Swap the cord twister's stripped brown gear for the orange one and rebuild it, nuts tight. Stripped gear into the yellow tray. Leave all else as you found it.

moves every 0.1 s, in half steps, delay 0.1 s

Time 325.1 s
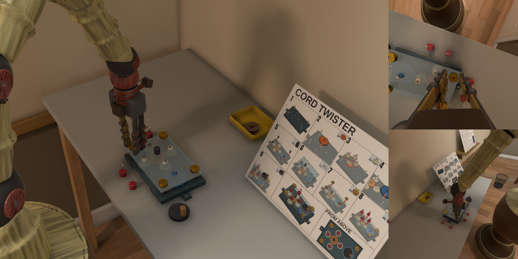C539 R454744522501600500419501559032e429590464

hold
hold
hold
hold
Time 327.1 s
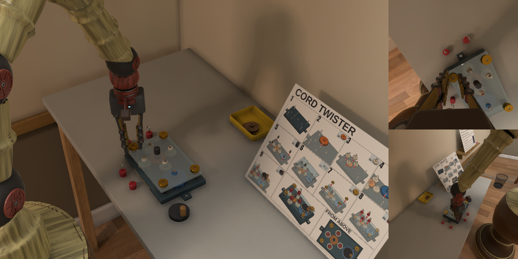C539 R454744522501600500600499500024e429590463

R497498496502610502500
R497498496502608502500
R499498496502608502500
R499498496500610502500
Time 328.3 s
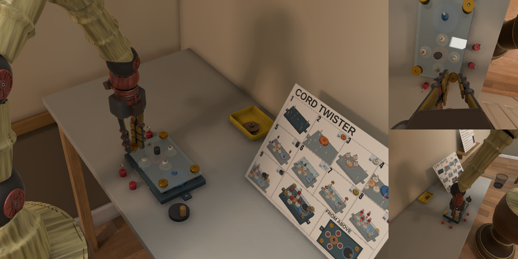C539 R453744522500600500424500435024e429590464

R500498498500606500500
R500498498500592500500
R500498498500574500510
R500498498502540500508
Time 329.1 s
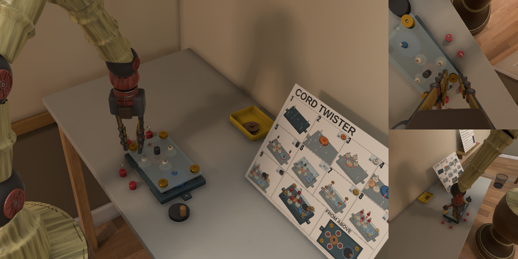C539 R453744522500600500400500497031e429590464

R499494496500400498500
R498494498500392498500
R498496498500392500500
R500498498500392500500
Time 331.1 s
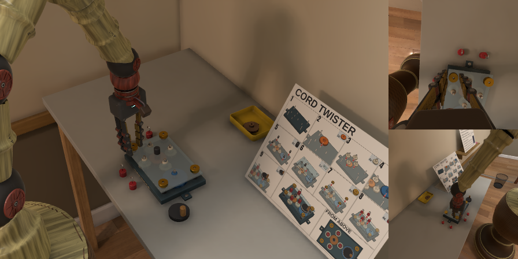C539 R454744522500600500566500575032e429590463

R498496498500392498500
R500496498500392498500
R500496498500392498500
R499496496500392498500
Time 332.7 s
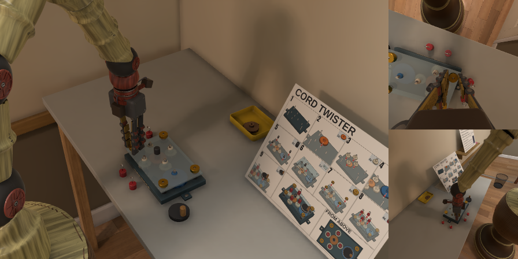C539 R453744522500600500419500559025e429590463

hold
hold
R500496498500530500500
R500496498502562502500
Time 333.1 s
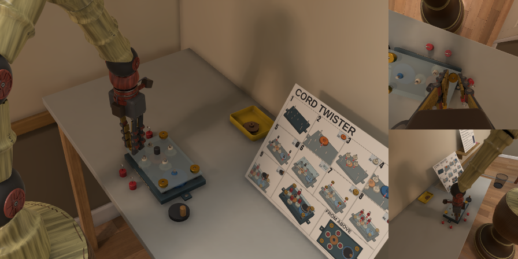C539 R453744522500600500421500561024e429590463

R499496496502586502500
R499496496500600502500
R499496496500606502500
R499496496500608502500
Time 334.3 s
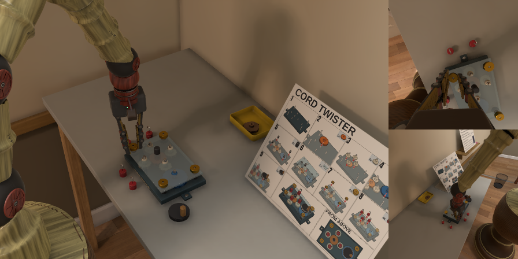C539 R454744522500600500598500520024e429590463

R497498496500608502500
R497498496500610502500
R497498496502610502500
R497498496502608502500
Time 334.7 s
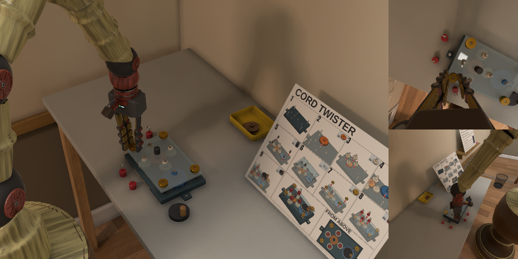C539 R454744522501600500582499443024e429590464

R497498496502608502500
R498498498503610504500
R500498498503610504500
R500498498502610502500
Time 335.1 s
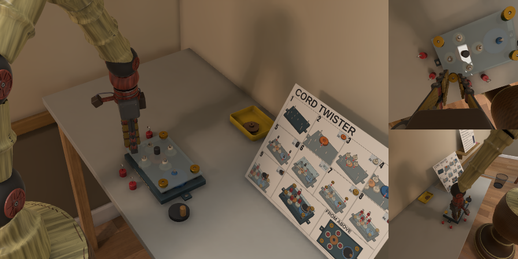C539 R454744522500600500515500401024e429590463

R500498498502608502500
R498498498502608502500
R500498498502610502500
R500498498502610500500
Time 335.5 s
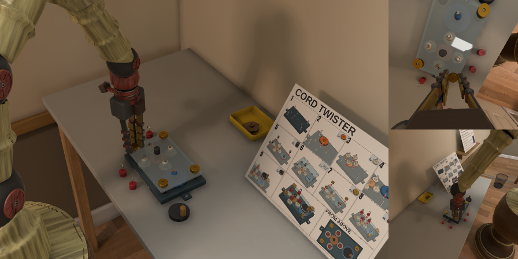C539 R453744522500600500439500421024e429590464

R500498498500608500500
R500498498500606500500
R500498498502594500500
R500498498502574502510
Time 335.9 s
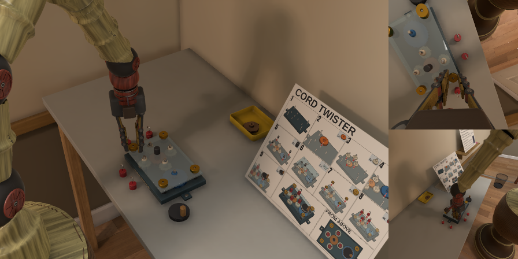C539 R453744522500600500401500488024e429590464

R500498498502540502508
R500498498500504500500
R500498498500468498500
R500498498500440498500
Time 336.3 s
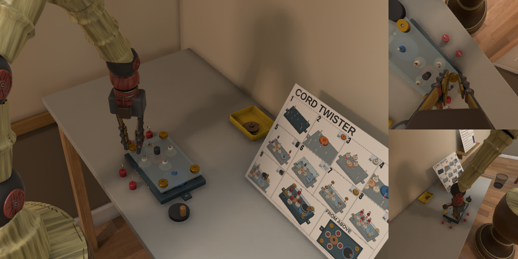C539 R453744522500600500400500509025e429590464

R499496496500414500500
R499496496500398500500
R499496496500394500500
R498496498500392498500
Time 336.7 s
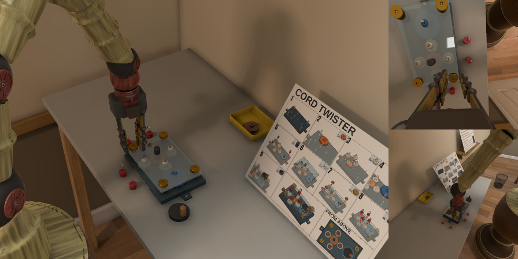C539 R454744522500600500416500446032e429590463

R500496498500392498500
R500496498500392498500
R499496496500392500500
R499496496500392500500
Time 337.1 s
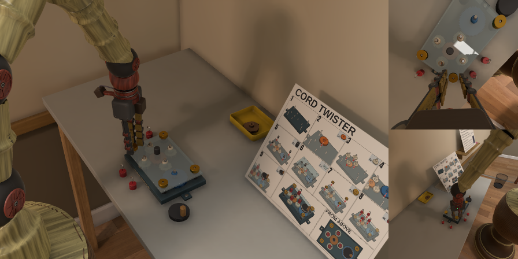C539 R453744522500600500480500402032e429590463

R500496498500392498500
R500496498500392498500
R498496498500390498500
R500496498500390498500
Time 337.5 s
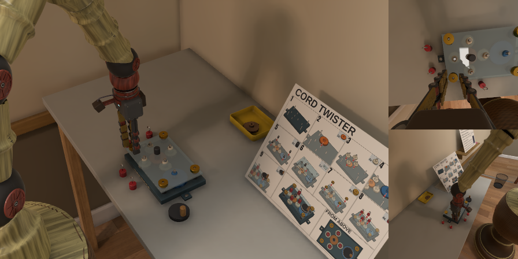C539 R453744522500600500557500418032e429590463

R499498496498392498500
R499498496498392498500
R500496498500392500500
R500496498500392500500
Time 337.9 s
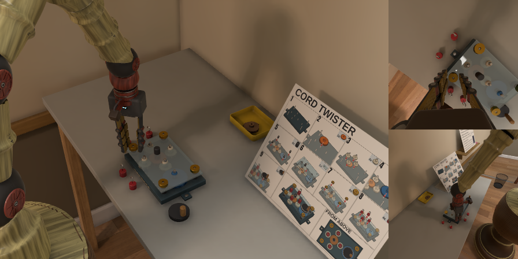C539 R453744522500600500599500485032e429590464

R500496498500392498500
R498496498500392498500
R498496498500392498500
R499496496500392498500
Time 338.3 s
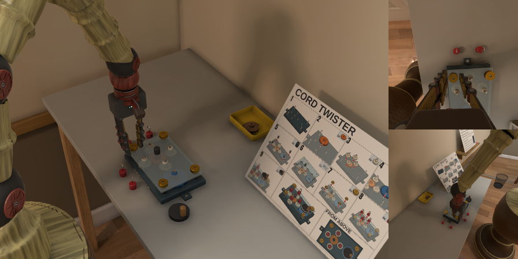C539 R453744522500600500579500561032e429590463

R499496496500392500500
R500496498500392500500
R500496498500392498500
R500496498500392498500
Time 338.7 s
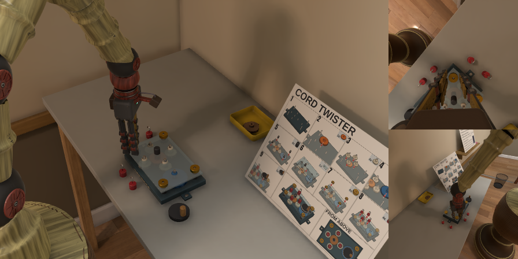C539 R453744522500600500511500599032e429590463

R497496496500392498500
R499498496500394500500
R500498498500406500500
R500496498500426500500
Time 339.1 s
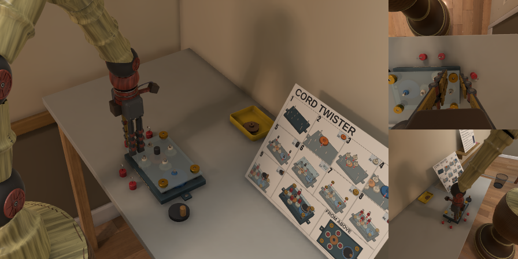C539 R453744522500600500437500578032e429590463

R500496498500458498500
hold
R497496496500498500500
R499496496500500500468
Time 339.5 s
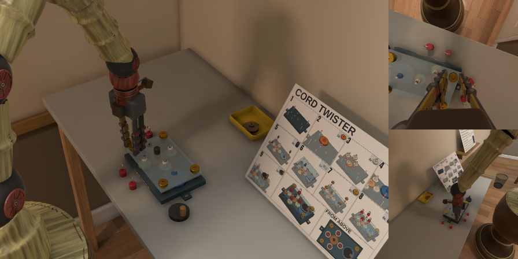C539 R453744522501600500419501559032e429590464

R500496498
hold
hold
hold
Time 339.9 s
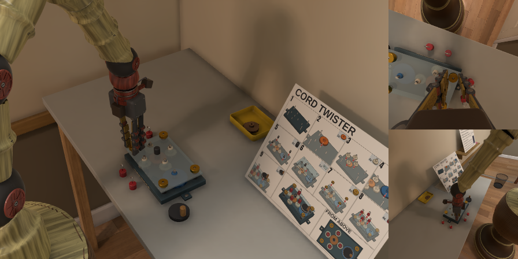C539 R453744522501600500419501559025e429590464

hold
hold
hold
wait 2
R499496496502528500500
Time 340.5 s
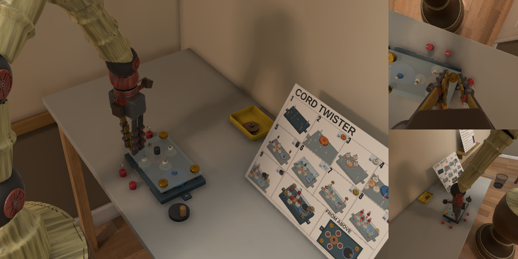C539 R453744522500600500419501559024e429590464

R499496496502560502500
R500496498500584502500
R499496496500596502500
R499496496500604502500
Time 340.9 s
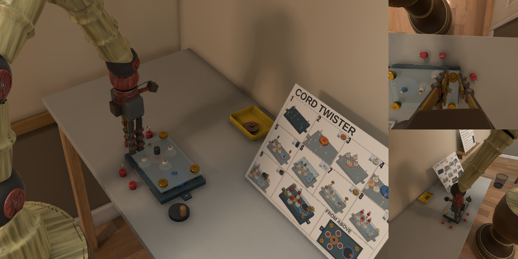C539 R453744522500600500447500585024e429590463

R499496496502606502500
R499496496502606502500
R499498496500604500500
R499498496500604500500
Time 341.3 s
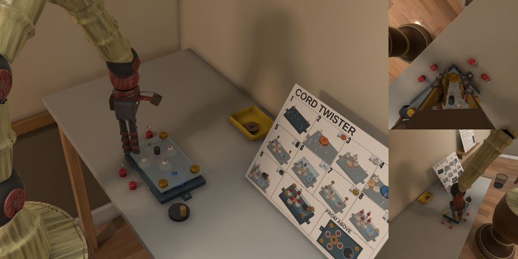C539 R453744522500600500522500598024e429590463

R499498496500606502500
R499498496502606502500
R499498496502606502500
R499498496500606502500
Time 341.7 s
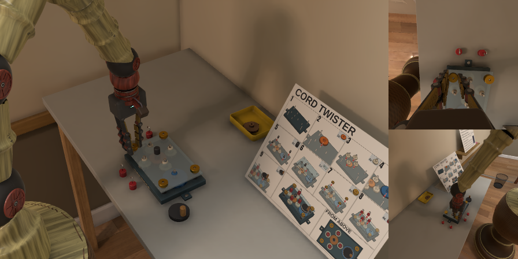C539 R454744522500600500584500554024e429590463

R497498496500604502500
R497498496500604502500
R497498496500606502500
R497498496500606502500
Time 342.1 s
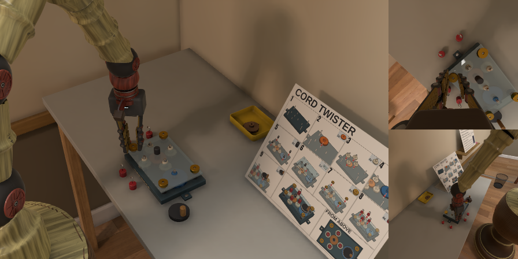C539 R454744522501600500598499479024e429590463

R497498496500606502500
R497498496502606502500
R500498498502606502500
R500498498500606502500
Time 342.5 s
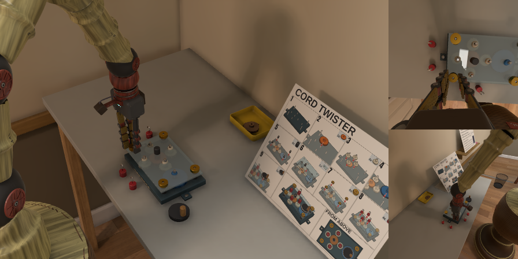C539 R454744522501600500555500416025e429590463

R500498498500606502500
R500498498502608502500
R500498498502606500500
R500496498502592500500
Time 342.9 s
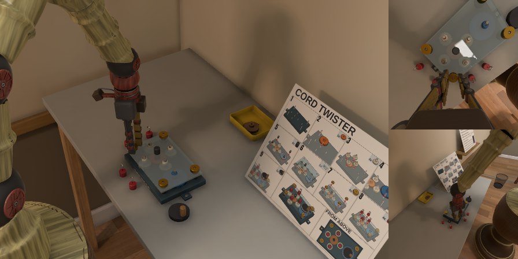C539 R453745522500600500480500402025e429591464

R500496498502572500500
R500496498500542500500
R499496496500516500500
hold
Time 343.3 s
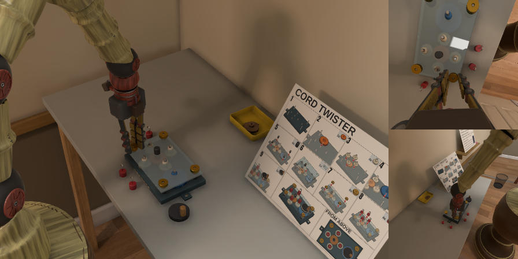C539 R453745522500600500434500425024e429591464

hold
hold
R500496498502502500510
R500494498502502500508
R500494498500500500500
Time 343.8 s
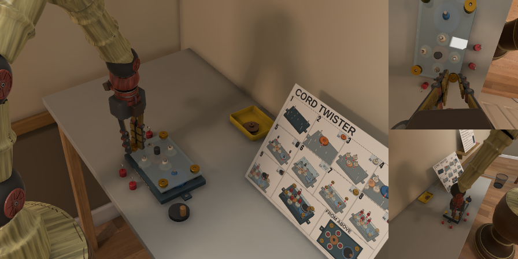C539 R453745522500600500432500426024e429590463

hold
hold
hold
R499498496500496500500
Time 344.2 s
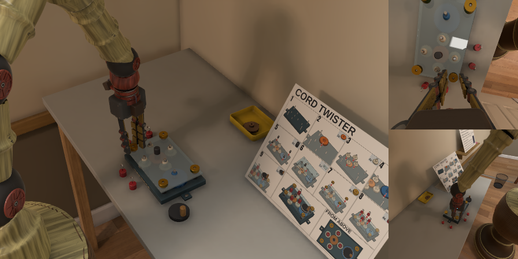C539 R454744522500600500432500426032e429590463

R499498496500472500500
R498498498500444500500
R498496498500420500500
R500496498500404498500
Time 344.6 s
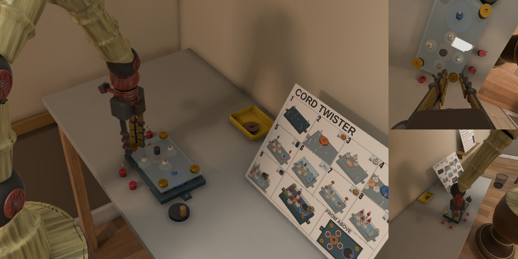C539 R453744522500600500456500410032e429590464

R500496498500398498500
R499496496500398500500
R499496496500396500500
R500496498500396498500
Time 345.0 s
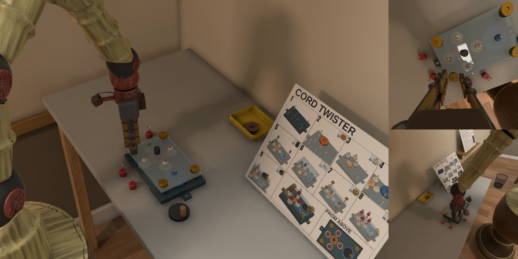C539 R453744522500600500529500404032e429590464

R500498498500396498500
R500498498500396500500
R499496496500396500500
R500496498500398498500
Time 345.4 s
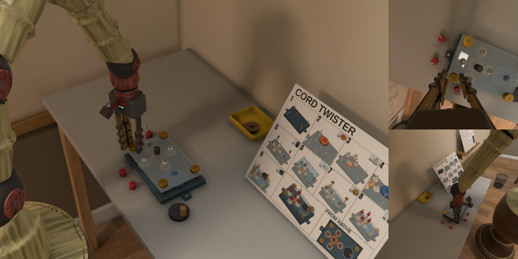C539 R453745522500600500588500452032e429590464

R500496498500398498500
R498496498500396498500
R500496498500396498500
R499498496500396498500
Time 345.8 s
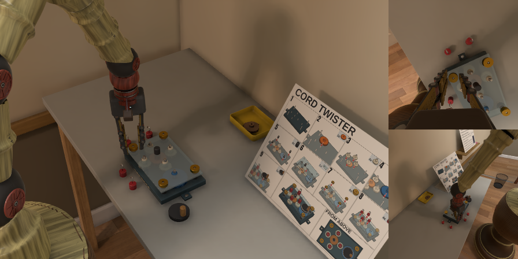C539 R453744522500600500596500527032e429590463

R499498496500396500500
R499496496500396500500
R500496498500396498500
R498496498500396498500
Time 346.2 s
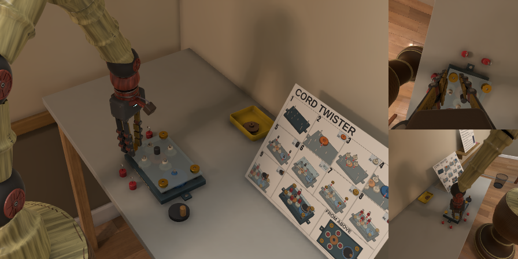C539 R454744522500600500550500587032e429590463

R498496498500398498500
R500496498500400498500
R499496496500412500500
R499496496500430500500
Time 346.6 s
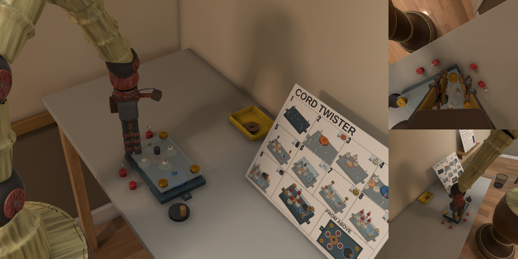C539 R453744522500600500478500597032e429590463

R500496498500460500500
R500498498500486500500
hold
R500496498500500500468
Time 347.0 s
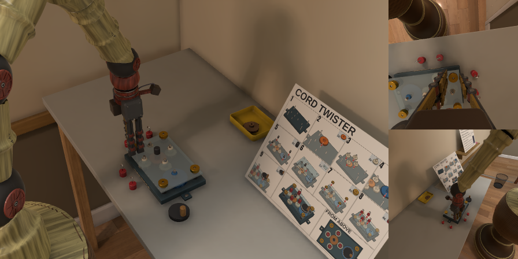C539 R453745522500600500454500589032e429590464

hold
hold
hold
hold
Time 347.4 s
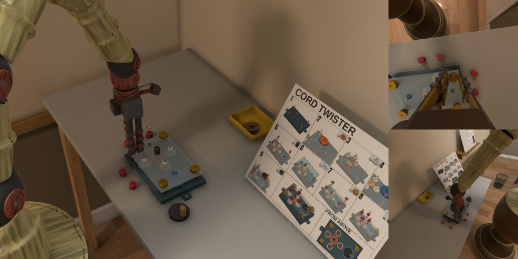C539 R454744522500600500454500589025e429590464

hold
hold
hold
R499496496500528500500
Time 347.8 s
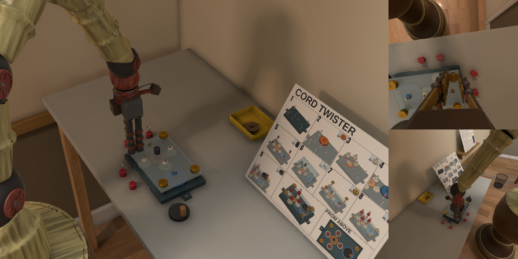C539 R454744522500600500454500589024e429590464

R499496496500560500500
R499498496502586500500
R497498496502600500500
R495498497500606502500
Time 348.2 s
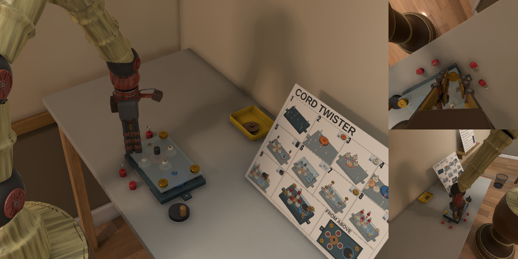C539 R454744522501600501499499600025e429590463

R494498497500608502500
R494498499500610502500
R498498498502608502500
R499498496503608504500
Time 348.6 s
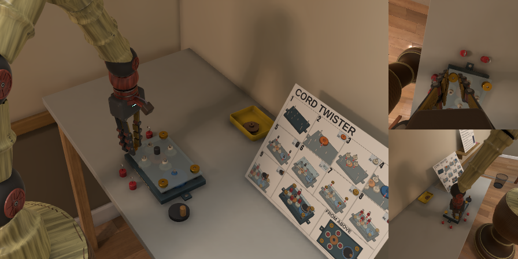C539 R453744522501600499570500571025e429590464

R499498496502608502500
R497498496500608502500
R497498496500608502500
R498496498502608502500
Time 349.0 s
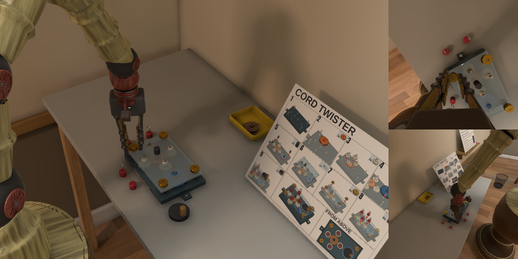C539 R454744522500600500600500500025e429590463

R497496496500608502500
R498496498500608502500
R497496496500608500500
R500496498502610502500
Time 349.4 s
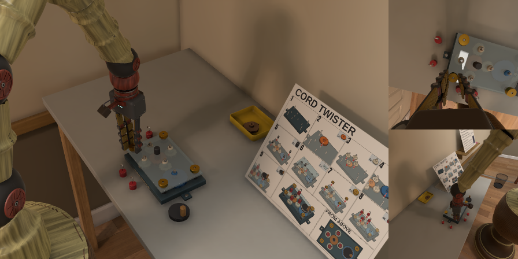C539 R453744522500600500570500429025e429590463

R500496498502608502500
R500498498502608502500
R498498498500608502500
R500498498500608502500
